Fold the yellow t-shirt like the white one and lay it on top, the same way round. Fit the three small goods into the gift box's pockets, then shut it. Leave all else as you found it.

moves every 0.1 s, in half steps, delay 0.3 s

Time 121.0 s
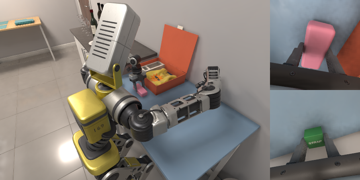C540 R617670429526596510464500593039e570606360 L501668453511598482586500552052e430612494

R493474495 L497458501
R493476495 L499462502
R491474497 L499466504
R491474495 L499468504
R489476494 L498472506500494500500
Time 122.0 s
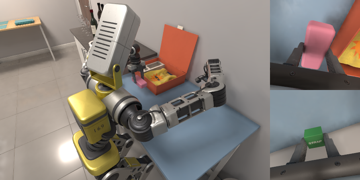C540 R613657427526596510464500593039e571597354 L501650454513598483582499557052e428604493

R478474478499500502500 L522480552500470500500
R478476478 L522482557500470500500
R478476478 L524484559500470500500e503488499
R476478479 L526486560502470501500
R478482479 L524490557502470501500
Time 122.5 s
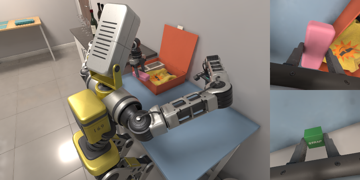C540 R608649422526596510464500593039e571592347 L505644466517598486563500577052e428603493

R479484480 L522496557500470500500
R479486482 L525498555501470498500
R480488484 L525500555501468498500
R480492484 L528502559500466500500
R480492484 L529502563500466500500
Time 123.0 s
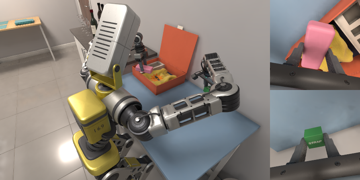C540 R602644416526596510464500593039e571589340 L512641482519598491539500592052e431602493

R480490484 L531502564502466501500
R478490484 L532502566502466501500e533492497
R477494486 L532504566503466499500e533492497
R479494486 L532504564501468498500e535496496
R481492487 L529506561500468500500
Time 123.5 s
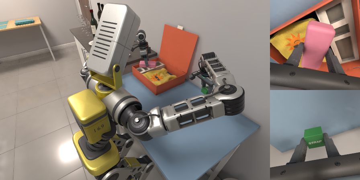C540 R596641412526596510464500593039e571587334 L519642498521598498509500600052e439601493

R481494487 L528504559500466500500
R483494488 L526504552503466499500
R485494488 L525506545503466499500
R484496490 L521508537502466501500
R486498493 L517508531500468500500
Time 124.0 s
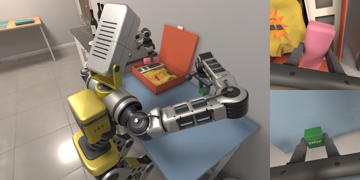C540 R591640408526596510464500593039e571586330 L528643515520598504478500597052e449601491

R487498493e496490494 L512508521501478498500
R489496494 L510510514501486498500
R491496495 L507512509500492500500
R491498495 L507514509
R491500495 L507518509500498500500
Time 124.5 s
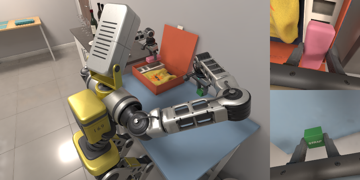C540 R587639406526596510464500593039e570584328 L532645523519598510453500588052e457601489

R492498497 L506520506
R494498498 L504522506
R494498498 L503522503500498500500
R497500497 L503520503
R499500497 L502516501
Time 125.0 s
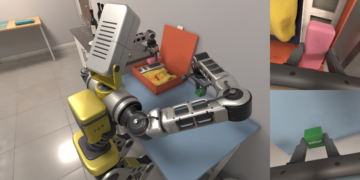C540 R585638405526596510464500593039e570584327 L534650526518598511450500587052e460604488

R498500499 L500512500
L500506500
L500502500500498500500
L500500500
hold
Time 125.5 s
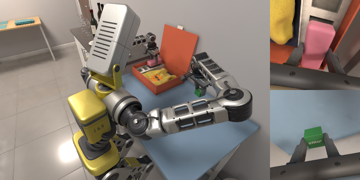C540 R584638404526596510464500593039e570584327 L535655526518598511449500586052e460606489

hold
L500500500
L500504500
L500506500
L500506500
L500506500e498496499
L500508500
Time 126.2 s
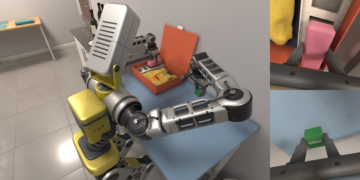C540 R584638405526596510464500593039e570583327 L535656526518598511448500586052e460606489

L500506500
L500506500
L500506500
L500506500
L500506500
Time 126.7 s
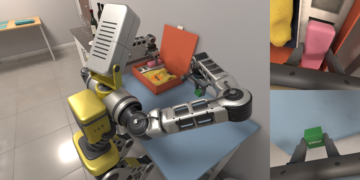C540 R584638405526596510464500593039e570584327 L535658526518598511448500586052e460606489

L500506500
L500508500502502501500
L500508500
L500508500
L500506500
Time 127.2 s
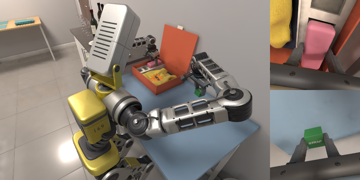C540 R584638405526596510464500593039e570584327 L535659526518598511449500586052e460607489

L500504500
hold
hold
L500500500
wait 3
L500500500500500500510
L500502500500500500508
L500504500
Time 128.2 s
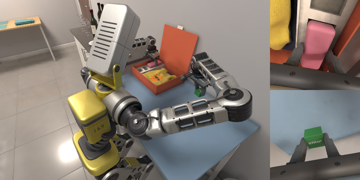C540 R584638404526596510464500593039e570584327 L535660526518598511449499586052e460607489

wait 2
L500500500
L500494500
L500486500
L500478500
L500474500
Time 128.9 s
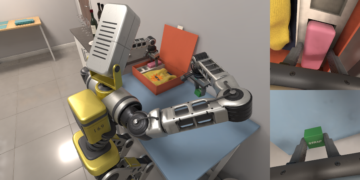C540 R584638405526596510464500593039e570584327 L535660526518598512449499586060e460607489

L500470500
L500468500
L500472500
L499476497
L498478499
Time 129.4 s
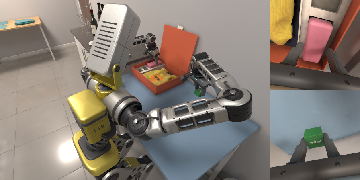C540 R584638404526596510464500593039e570584327 L535653526518598511449499586060e460605488

L498482499500504500500
L497488497499512502500
L490490492499520502500
L485492488499526504500
L476492483499530504500
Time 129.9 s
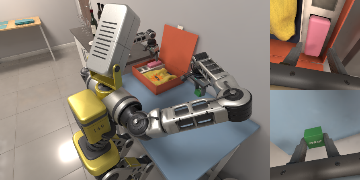C540 R584638405526596510464500593039e570584327 L534648526518598511453499588060e460602488

L469492479501532504497
L462492476501532504500e456494512
L457494472498530506500e456490510
L452494468498530506500
L451494466498530506500
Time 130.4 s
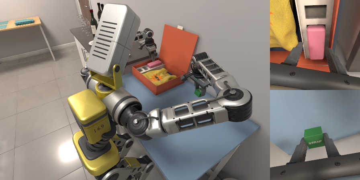C540 R584638405526596510464500593039e570584327 L527646521517598506478498598057e452602491

L449494465498530506500
L447496462498530506500
L445498464498532506500
L447498464498532506500
L449498465498530506500
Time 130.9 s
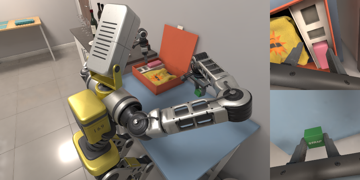C540 R584638405525596510464500593039e570584327 L513644512513599501507499600057e438602493

L451500466501530504497
L448502467501530504500e453500496
L446502466501532504500
L443504463501532504500
L440506460501530503500
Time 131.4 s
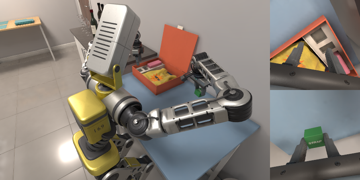C540 R584638405526596510464500593039e570584327 L499644502508600498535499594054e425603493

L439508457501530503500
L437510457501532503500
L438512459502532505500
L439514462502530505497
L447514464501530504500
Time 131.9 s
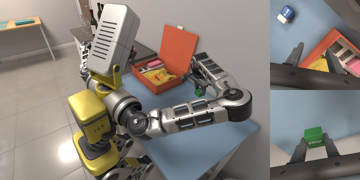C540 R584638405525596510464500593039e570584327 L483646491505600498561499579054e410606490

L450514468501530503500
L459516473501532503500
L467516480501530504500
L475518487501524504500
L482520491501516503500
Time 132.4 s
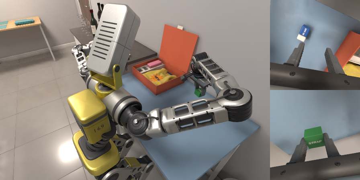C540 R584638404526596510464500593039e570584327 L469650482502600499581499558051e397610485

L487522493500510500500
L489526494500508500500
L491530495500506500500
L493532495500506500500
L494530498500506500500
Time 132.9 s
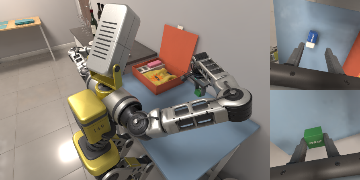C540 R584638404526596510464500593039e570584327 L464655480500600500589500545051e393612482

L496524499
L498518499500502500500
L498512499500502500500
L500506500
hold
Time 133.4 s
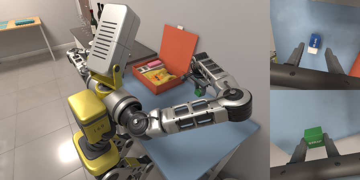C540 R584638405526596510464500593039e570584327 L463663479500600500591500541051e391613481

hold
L500502500
L500506500500500500496
L500512500
L499516502500502500497
L497518501
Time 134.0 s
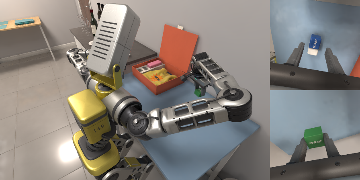C540 R584638405526596510464500593039e570584327 L463664479500600500591500541051e391613481

L498520499
L500518500
L500514500501502498497
L500510500
L500506500
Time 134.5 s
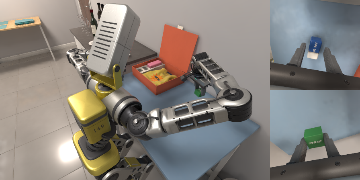C540 R584638405526596510464500593039e570584327 L462668479500600500592500540043e390613480

L500504500
hold
L500500500
L500498500500500500495
hold
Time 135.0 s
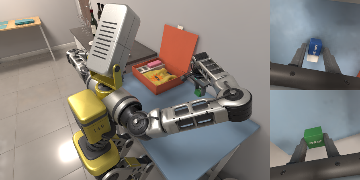C540 R584638405526596510464500593039e570584327 L462670479500600500592500539040e390613480

L500500500500500500495
hold
L500500500500500500495
hold
L500500500500500500495
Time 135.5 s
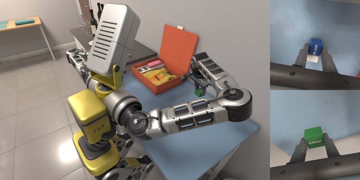C540 R584638404526596510464500593039e570584327 L462670479501600500592500539030e390613480

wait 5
L500494500
L500486500
L502476501500498500500
L503468503
L507460505
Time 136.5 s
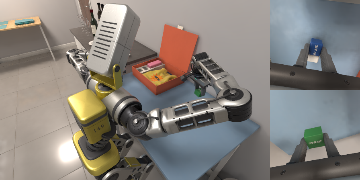C540 R584638405526596510464500593039e570584327 L462669479501600500592499539027e390613480

L510458508
L512458508500498500500
L515460512
L518464515500498500500
L523466519500496500500
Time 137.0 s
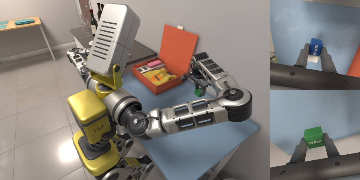C540 R584638405526596510464500593039e570584327 L464659481501600500592499540027e392612482

L536466525500496500500e540482520
L547466536500496500500e553476523
L557468543500494500500
L564472548500494500500
L566480549502496501500
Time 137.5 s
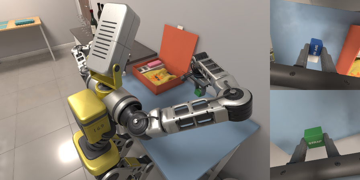C540 R584638405526596510464500593039e570583327 L473649487500600500590500543027e402608487

L564488546502496501500
L564496546501494498500
L566500547
L568504547503496499500e568486507
L568508547502496501500e569486503
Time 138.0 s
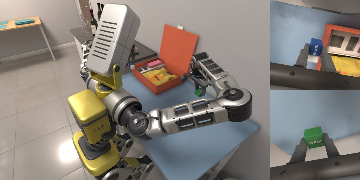C540 R584638404526596510464500593039e570584327 L490644499500600499588500548027e420604492

L563508543502496501500
L555510536501496498500
L540510525
L526512518501498498500
L517514512
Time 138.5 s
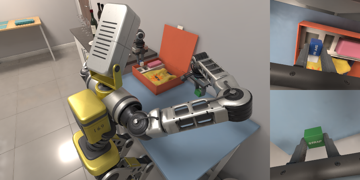C540 R584638405526596510464500593039e570583327 L507646511500600500586500551027e438602493

L514514509
L513516507
L511518506
L509520505
L507520505
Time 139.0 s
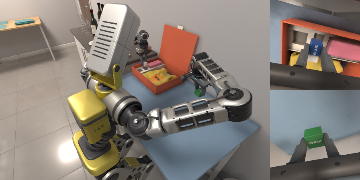C540 R584638405526596510464500593039e570583327 L512650514501600500586500552027e444603492

L503520503
L502516501
L500510500
L500506500
L500504500
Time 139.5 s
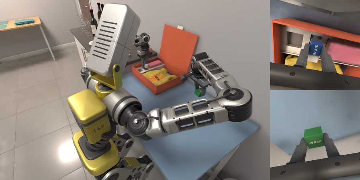C540 R584638405526596510464500593039e570583327 L514655515501600500586500552027e445605493

L500502500
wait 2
L500502500
L500504500
L500506500
L500508500
